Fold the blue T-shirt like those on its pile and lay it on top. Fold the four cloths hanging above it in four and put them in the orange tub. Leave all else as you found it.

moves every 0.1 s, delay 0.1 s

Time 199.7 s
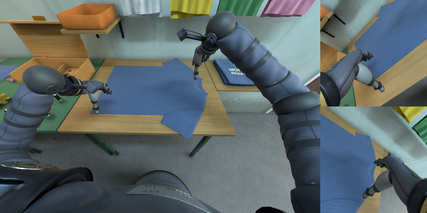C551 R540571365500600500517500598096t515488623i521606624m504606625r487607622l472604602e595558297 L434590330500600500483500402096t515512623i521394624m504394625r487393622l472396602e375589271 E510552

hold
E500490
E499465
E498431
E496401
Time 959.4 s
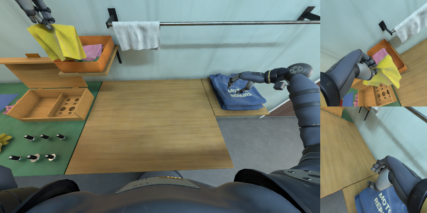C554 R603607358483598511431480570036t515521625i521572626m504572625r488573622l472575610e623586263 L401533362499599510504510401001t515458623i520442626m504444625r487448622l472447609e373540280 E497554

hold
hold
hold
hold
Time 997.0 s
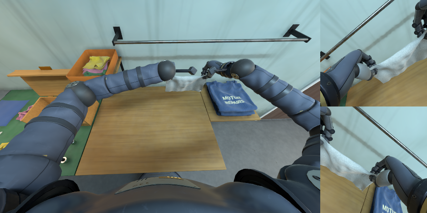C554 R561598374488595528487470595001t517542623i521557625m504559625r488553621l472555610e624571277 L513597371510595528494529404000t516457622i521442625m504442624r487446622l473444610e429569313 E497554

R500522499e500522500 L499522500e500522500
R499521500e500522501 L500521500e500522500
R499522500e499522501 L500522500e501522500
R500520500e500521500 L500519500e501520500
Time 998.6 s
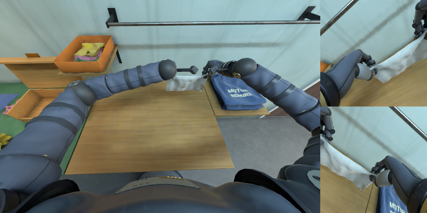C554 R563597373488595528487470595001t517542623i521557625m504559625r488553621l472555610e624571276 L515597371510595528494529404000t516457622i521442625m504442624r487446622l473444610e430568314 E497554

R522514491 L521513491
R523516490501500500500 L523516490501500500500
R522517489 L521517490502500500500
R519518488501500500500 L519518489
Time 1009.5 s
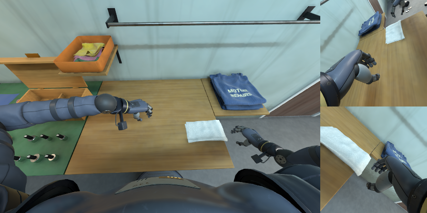C554 R610653305494597522480477595046t515517624i521577625m504577625r487577622l472579610e633537258 L478621321509599505414510451031t515476625i521431626m504430625r487430622l472427610e376564283 E497554

R503497506485497495500
R503497506485496496500t500497500i500503500m500502500r500503500l500503500e493484510
R503497506486494496500m500502500e497490501
R503497507488494496500e500495496
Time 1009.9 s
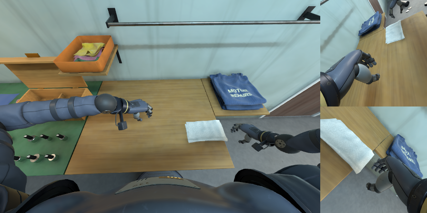C554 R612652306500600499474501597050t515514624i521579625m504579625r487580622l472582610e630529264 L478621320509599505414510451031t515476625i521431626m504430625r487430622l472427610e377564283 E497554

R501498505493496498500e505503487
Re507508482
Re507508481
Re505507486
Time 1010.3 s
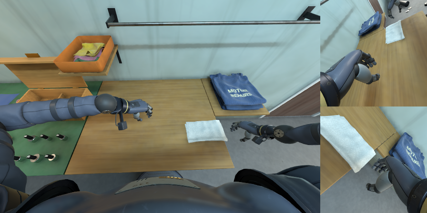C554 R613652308503599490469510595052t515513624i521580625m504580625r487581621l472583610e631529260 L478621321509599505414510451031t515476625i521431626m504430625r487430622l472427610e376564283 E497554

Re504506489
Re503505491
Re502504494
R500501499e502503494
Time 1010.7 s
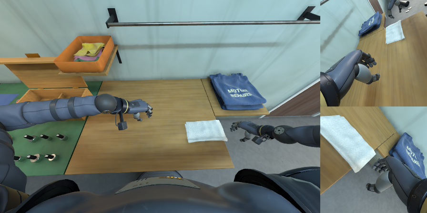C554 R612652308503599490469510595052t515513624i521580625m504580625r487581621l472583610e633532254 L478621321509599505414510451031t515476625i521431626m504430625r487430622l472427610e376564283 E497554

Re501503496
R500500500500498500500t500499500i500501500m500501500r500501500l500501500
R500500502501492501500
R500500503503488502500t500498500i500502500m500502500r500502500l500501500e506517478
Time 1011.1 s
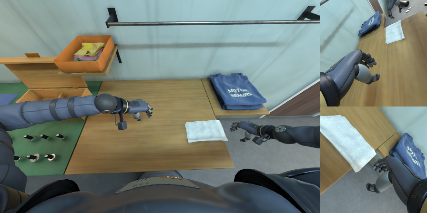C554 R613652308503600491465509593053t515513624i521581625m504581625r487581621l472584610e634534250 L478621321509599505414510451031t515476625i521431626m504430625r487430622l472427610e377564283 E497554

R500501502504487503500t500499500m500501500
R500501502504488503500
R499501502505488503500t500499500m500501500l500501500
R499501502506487504500
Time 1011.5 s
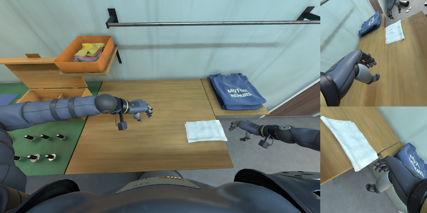C554 R612653309500600497450503586055t515512624i521582625m504582625r487583621l472584610e636541244 L478622321509599505414510451031t515476625i521431626m504430625r487430622l472427610e376564283 E497554

R499500502506486505500i500501500r500501500
R500501502506486505500
R501502501507486505500t500499500m500501500r500501500l501501500
R501502502507486505500r500501500
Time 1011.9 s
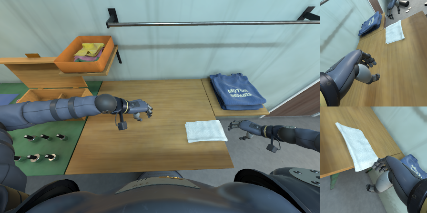C554 R612653310493600505434491574057t515511624i521583625m504583625r487583621l472585610e636545242 L478622321509599505414510451031t515476625i521431626m504430625r487430622l472427610e376564283 E497554

R500501502507486505500t500499500i500501500r500501500
R500501502508486506500
R500502502508487506500t500499500i500501500m500501500r500501500l500501500
R500503502507487506500
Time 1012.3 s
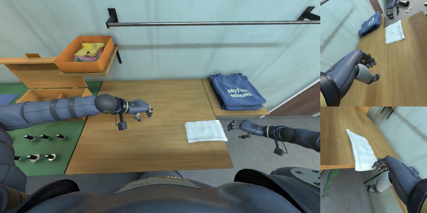C554 R612653311482597514421477557058t515510624i521584625m504584625r487584621l473586610e636550245 L478622321509599505414510451031t515476625i521431626m504430625r487430622l472427610e377564283 E497554

R500503502507487507500t500498500i500501500m500502500r500501500
R500503502507487507500
R500503503507487507500i500502500r500501500l500501500
R499503503508488507500r500501500
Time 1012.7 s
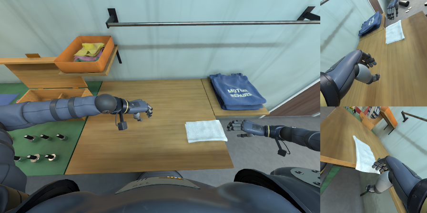C554 R611654312469593520415464538061t515509624i521585625m504585625r487585621l473587610e635557249 L478622321509599505414510451031t515476625i521431626m504430625r487430622l472427610e376564283 E497554

R499504504508488508500t500499500m500501500r500502500l500501500
R499505505508489509500
R497506507508490509500t500498500i500501500m500502500r500502500l500501500
R492507510508491509500
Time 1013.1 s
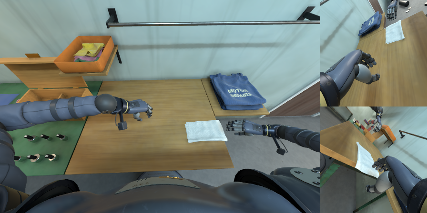C554 R610656314454585524416449517063t515508624i521586625m504586625r487587621l472589609e633567255 L478622321509599505414510451031t515476625i521431626m504430625r487430622l472427610e376564283 E497554

R487508512508491510500i500502500l500502499
R483509512507493510500
R483511510505495509500t500499500m500501500r500501500
R485511506504496509500
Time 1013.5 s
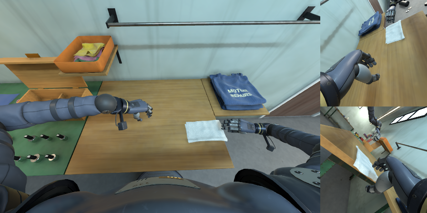C554 R604659319439574527423436501066t515507624i522588625m504587625r487588621l473587610e626581264 L478622321509599505414510451031t515476625i521431626m504430625r487430622l472427610e376564283 E497554

R487511503503497509500
R491509501501499507500
R495507500500500504500
R498503500
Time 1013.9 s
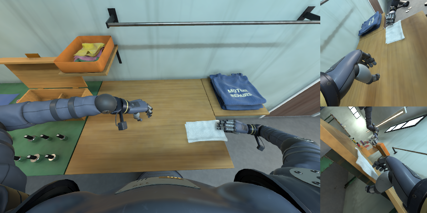C554 R599663320430566527431428497067t515506624i522588625m504588625r487589621l473587610e616593270 L478622321509599505414510451031t515476625i521431626m504430625r487430622l472427610e376564283 E497554

hold
hold
hold
R498500500500500501500i499500500m500499500r500499500l499503499
R496499499500500502500t500501500i499499500m500500501r500498500l499501499
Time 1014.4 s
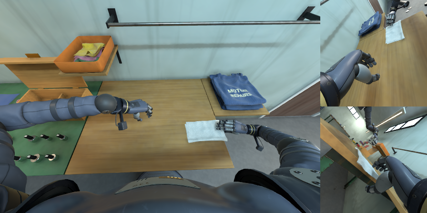C554 R598664320429565527431427497067t515506624i521588625m504588625r487589621l473587610e614595271 L478622321509599505414510451031t515476625i521431626m504430625r487430622l472427610e376564283 E497554

R494498498499500503500t501506500i500497500m500499500
R493497498499500503500t500504500i500496500m500497500r500497500l499501499
R491496498500500503500t500503500i500498500m500498500r500497500l499500499
R492495499t500507500i500496500m500497500r500495500l499499499
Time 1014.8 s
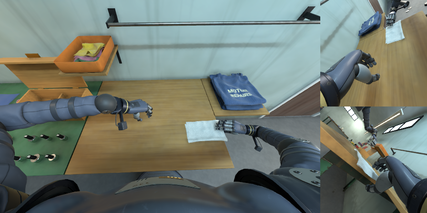C554 R596663320427563527434425497061t515510624i521585625m504587625r487586621l473585610e615594270 L478622321509599505414510451031t515476625i521431626m504430625r487430622l472427610e377564283 E497554

R495495500500500501500t501500500i500499500m500499500l499501499
R498495500t500504500i500497500m500498500r500495500l499499498
R501494500i500496500m500497500l499506498
R502494500t500504500i500495500m500495500r500495500l500500498
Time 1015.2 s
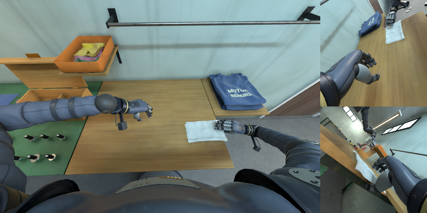C554 R594660320426562527435424497055t515513624i521582625m504584625r487580621l473581611e618591268 L478622321509599505414510451031t515476625i521431626m504430625r487430622l472427610e377564283 E497554

R502493500500499499500t500504500i500495500m500495500l500499499
R502493500499498498500t500504500i500495500m500495500r500496500
R502494501497497498500t500504500i500496500m500495500r500497500l500496500
R501494501496497498500t500504500i500495500m500495500r500496500l500495500
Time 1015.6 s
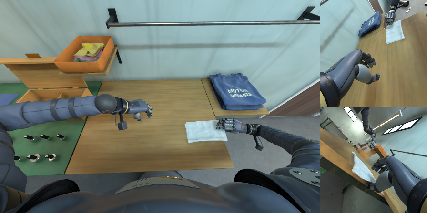C554 R594658320427563525434425497045t515517624i521577625m504579625r487576622l473581609e620589268 L478622321509599505414510451031t515476625i521431626m504430625r487430622l472427610e376564283 E497554

R500494501496495498500t500504500m500495500
R499494501495494499500t500504500i500495500m500495500r500495500l500496500
R498496502494494499500t500504500m500495500l500495500
R498496502495494498500i500499500m500499500r500495500l500493500
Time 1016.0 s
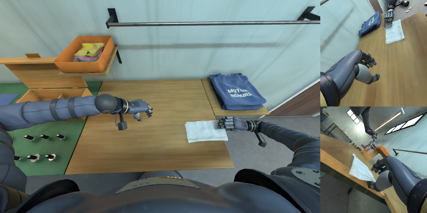C554 R595656320427566516433426497035t515522624i521571625m504572625r487572621l472576609e620587270 L478622321509599505414510451031t515476625i521431626m504430625r487430622l472427610e376564283 E497554

R498497501496495497500t500507498i500496499m500498499r500495500l500493500
R498497501496496498500t499500500i501500500m500499500
R498498501496497499500t500503500i500498500r500497500l500497500
R498499501498497499500t500505499i500497500m500498500
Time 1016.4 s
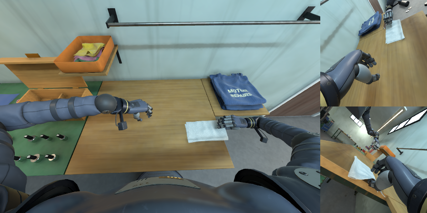C554 R594654320428569506431428497027t515527623i521568625m504570625r487566622l472568609e620586272 L478622321509599505414510451031t515476625i521431626m504430625r487430622l472427610e377564283 E497554

Rt500501500i500498500m500497500r500502500l500501500
Rt500501500m500499500r500499500l500498500
Rt500505499i500498499m500498499r500498500
Rt500500501i499500500m500500501
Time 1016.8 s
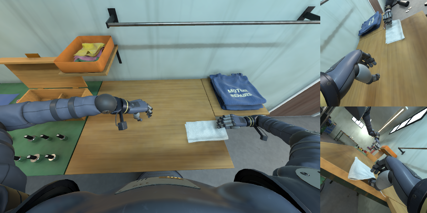C554 R593654320428570503430429497023t515529624i521566625m504567625r487565622l472566609e619586274 L478622321509599505414510451031t515476625i521431626m504430625r487430622l472427610e377564283 E497554

Rt500504499i500498500m500499500r500498500l500498500
R500500500499500500500t500499500i500501500m500501500l500499500
Rt500497501i500501501m500499500r500504500l500504500
R500500500500500500500
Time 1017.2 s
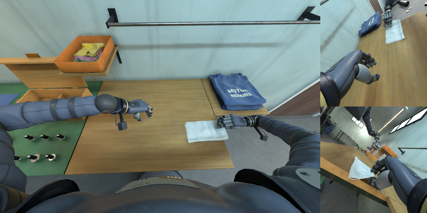C554 R593654320428570502430429497019t515532623i521565625m504567625r487563622l472564609e619586274 L478622321509599505414510451031t515476625i521431626m504430625r487430622l472427610e376564283 E497554

hold
Rt500499500
hold
Rt500502500i500498500m500499500r500499500l500499500
R499500500499499500500m500498500r500498500l500498500
R499500500498498500500t500501500i500498500m500499500r500499500l500499500
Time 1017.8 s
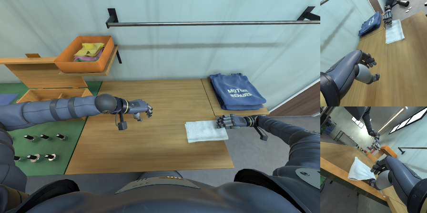C554 R593654320428570502430428497023t515528624i521566626m504566625r487567622l472569609e619586274 L478622321509599505414510451031t515476625i521431626m504430625r487430622l472427610e376564283 E497554

R499500500498498500500t500503499i500497499m500499500r500493500l500493500
R499501500498498500500t500508498i500495499m500498499r500493500
R499502500t500502500i500498500m500499500
R499502500499499500500t500504499i500498499
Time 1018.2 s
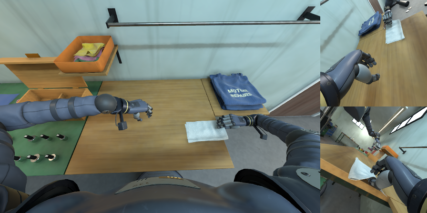C554 R593655320428570498430428497016t515532624i521562625m504564625r487561622l472563609e617587275 L478622321509599505414510451031t515476625i521431626m504430625r487430622l472427610e377564283 E497554

R501501500t500500501i500497500m500497500
R501501500t500502500m500495500l500499500
R501501500t500502501m500495500r500498500l500498500
R502502500t500503500i500498500m500495500
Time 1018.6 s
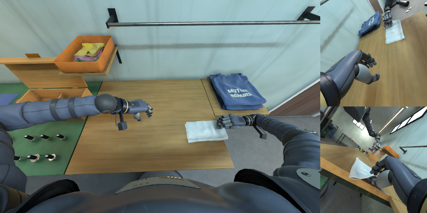C554 R593655320428570497430428497011t515534624i521559625m504561625r487559622l472561609e616588277 L478622321509599505414510451031t515476625i521431626m504430625r487430622l472427610e376564283 E497554

Rm500500499r500496500l501496500
Rt500508498i500495499m500499499r500496500l501496500
Rt500502499i500499500m500499500r500496500l500496500
Rt500506498i500498499m500497500l500498500
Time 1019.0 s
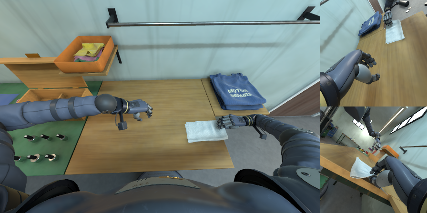C554 R594656320428570497430428497002t515539623i521555625m504558624r487554622l473556609e615589277 L478622321509599505414510451031t515476625i521431626m504430625r487430622l472427610e376564283 E497554

Rt501510496i500496498m500496499
Rt501511496i500495498l500499500
hold
Rt501509497
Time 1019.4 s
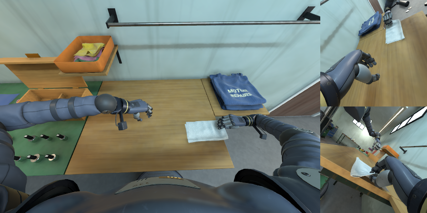C554 R594656320428570497430428497000t516541623i521556625m504556625r487552622l472555609e615589277 L478622321509599505414510451031t515476625i521431626m504430625r487430622l472427610e376564283 E497554

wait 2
Rt501508497
R500499500500500499500t500507498i500495499
R499496500500500496500
R498492500501500493500t500506498i499496499r500499500
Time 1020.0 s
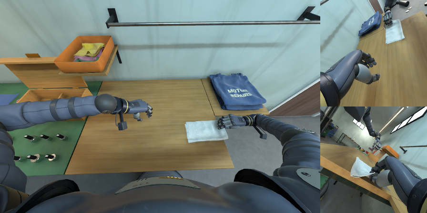C554 R594656320429571497429429497000t516541623i521556625m504556624r487552622l472554609e616588277 L478622321509599505414510451031t515476625i521431626m504430625r487430622l472427610e376564283 E497554

R497487500501500490500t500505499m500498500l500499500
R495484499500500487500t500503499i500497499
R493484499501500486500t500502499i500498499m500499500r500499500
R491485499501500486500t500501500
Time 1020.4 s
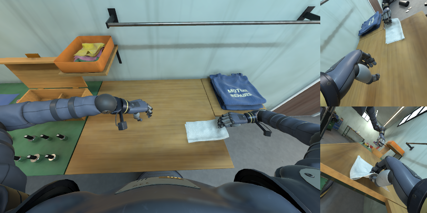C554 R592650320444583498417444496000t516540623i521556625m504555625r487551622l472553609e627573269 L478622321509599505414510451031t515476625i521431626m504430625r487430622l472427610e376564283 E497554

R489486499500500487500t500501500
R487486499500500487500t499500500i500499500
R485487499501500486500
R484488499501500486500
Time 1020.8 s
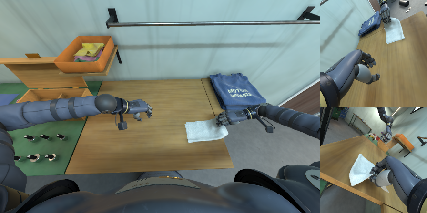C554 R588645320460592498408460496001t515540624i521556625m504555625r487551622l472553609e631566264 L478622321509599505414510451031t515476625i521431626m504430625r487430622l472427610e376564283 E497554

R483490499501501487500t500499500
R482491499500501487500
R482492499500501487500
R481493499500502487500
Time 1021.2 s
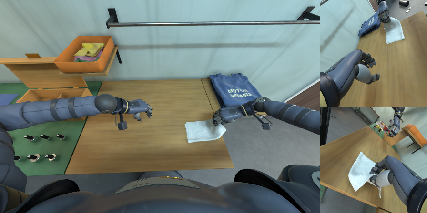C554 R581641320480598499402480497002t515538624i521555625m504555625r487551622l472553609e633560260 L478622321509599505414510451031t515476625i521431626m504430625r487430622l472427610e376564283 E497554

R480494499500503488500
R480495499500503488500
R480498499501503487500i500501500
R480500499501503486500
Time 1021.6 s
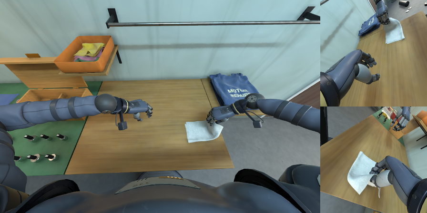C554 R573639319502600500400502501002t515538624i521555625m504555625r487551622l472553609e633558261 L478622321509599505414510451031t515476625i521431626m504430625r487430622l472427610e377564283 E497554

R481502499501504487500
R482504499501505487500t500501500
R482505499501505487500t500502500i500499500
R482505499502505487500
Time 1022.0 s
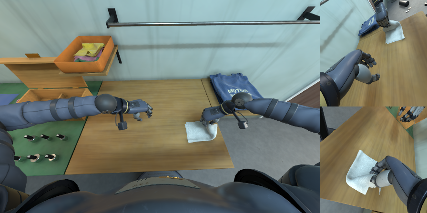C554 R566640319519598501402519507002t515539624i521556625m504555625r487551622l472553609e631559266 L478622321509599505414510451031t515476625i521431626m504430625r487430622l472427610e377564283 E497554

R482506499502506488500e490506522
R482508499502506489500l500499500e490504523
R485508499502506491500r500499500e489507520
R487507499503505493500t501500500e490507516
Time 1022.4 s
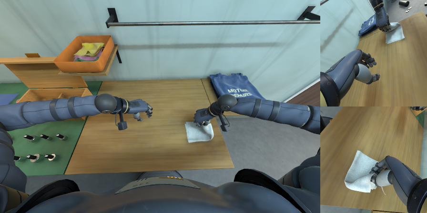C554 R559643319537593501408536517001t515539624i521556625m504555625r487551622l472552609e626562277 L478621321509599505414510451031t515476625i521431626m504430625r487430622l472427610e377564283 E497554

R491506499502504495500e492506512
R494504500501502497500
R497502500501501499500
hold
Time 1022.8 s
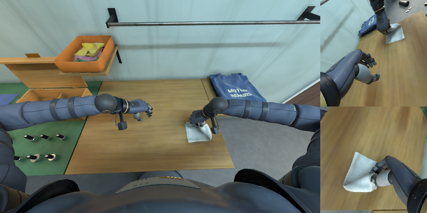C554 R556645319542591502411541521001t515539624i521555625m504555625r487550622l472552609e624564281 L478621321509599505414510451031t515476625i521431626m504430625r487430622l472427610e377564283 E497554

hold
hold
hold
R499501500501502499500
R497502499502504498500
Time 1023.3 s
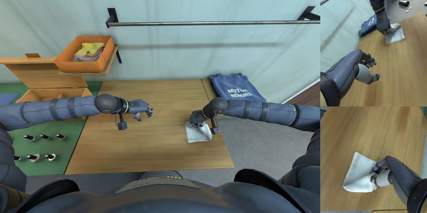C554 R556645319542591502411540521001t515539624i521555625m504555625r487550622l472552609e624564281 L478621321509599505414510451031t515476625i521431626m504430625r487430622l472427610e376564283 E497554

R495503499502505497500e497518498
R494503499503505497500e494536490
R495504498503506497500e493548481
R496505499505508496500e488554477
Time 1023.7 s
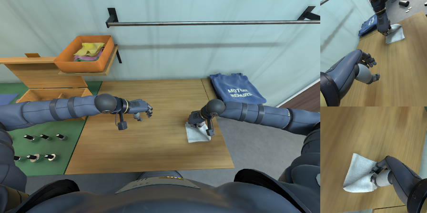C554 R554646318546589502415543530001t515539624i521555625m504555625r487550622l472552609e622578277 L478621321509599505414510451031t515476625i521431626m504430625r487430622l472427610e377564283 E497554

R495505499505509496500e483555475
R495505499506509496500e479550476
R495505499506509496500e478543478
R494505499506509496500e476538480
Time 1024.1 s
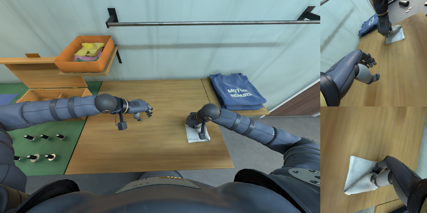C554 R552648318551586502422545544001t515539624i521555625m504555625r487550622l472552609e614599267 L478621321509599505414510451031t515476625i521431626m504430625r487430622l472427610e376564283 E497554

R495504499506509496500e476533481
R495504499506508497500e478527483
R496504499505507497500e482522486
R497503499504505498500e486515490
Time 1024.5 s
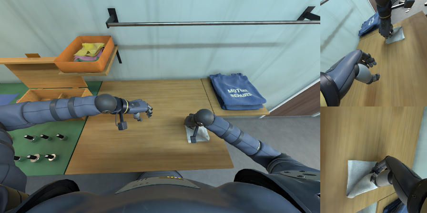C554 R551650318555584502430544556001t515539624i521555625m504555625r487550622l472552609e606609261 L478622321509599505414510451031t515476625i521431626m504430625r487430622l472427610e377564283 E497554

R498501500503503499500e491510492
hold
R500500500
hold
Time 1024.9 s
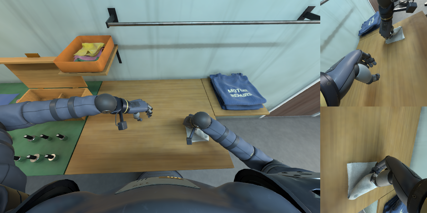C554 R550651318557582503434543562001t515539624i521555625m504555625r487550622l472552609e602613257 L478621321509599505414510451031t515476625i521431626m504430625r487430622l472427610e377564283 E497554

hold
hold
R500500500498498500500
R500500500496495500500
R500500500495493501500
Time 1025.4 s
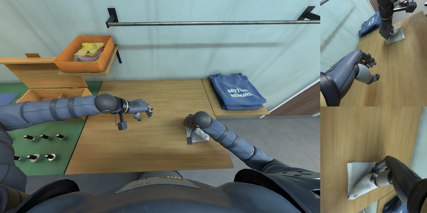C554 R550651318557582502432545558001t515539624i521555625m504555625r487550622l472552609e602613258 L478621321509599505414510451031t515476625i521431626m504430625r487430622l472427610e377564283 E497554

R500501499494491502500
R499502500493489502500
R499502500493489501500
R499501500493489501500
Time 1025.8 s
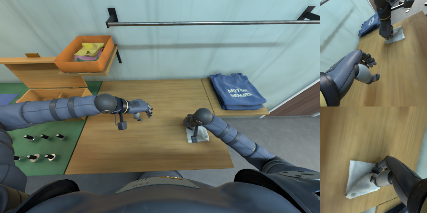C554 R550651318554584503424548543001t515539624i521555625m504555625r487550622l472552609e603611261 L478621321509599505414510451031t515476625i521431626m504430625r487430622l472427610e376564283 E497554

R499502500492489501500
R499502500493489501500
R499503500493489500500
R499503500493489500500
